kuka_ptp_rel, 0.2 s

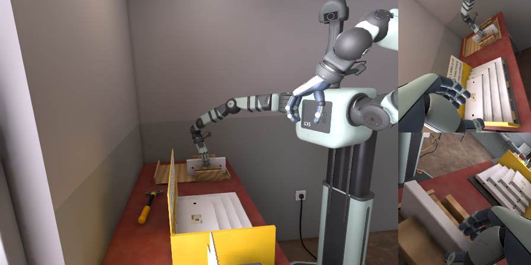R joints 92 54 21 39 25 -79 -148, 393 -543 90, -20 -7 -98, 16 98 -11, 40, tips 13 14 104, 18 66 105, 4 66 105, -11 66 102. L joints 159 55 51 105 58 -51 -94, 419 225 460, 1 2 -100, -35 94 2, 36, tips 12 -15 104, 18 -64 105, 3 -64 105, -10 -64 102. Torso joints 825. Base. Camera 915 690 576, -35 -91 -22, -93 37 -4

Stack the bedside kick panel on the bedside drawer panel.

R: PTP_REL {A1 -1.75, A2 -0.01, A3 1.09, A4 -0.72, A5 -1.17, A6 0.21, A7 0.68}
L: PTP_REL {A1 0.07, A2 0.07, A3 0.00, A4 0.07, A5 0.04, A6 0.00, A7 0.00}
L: GRIP(35.7)
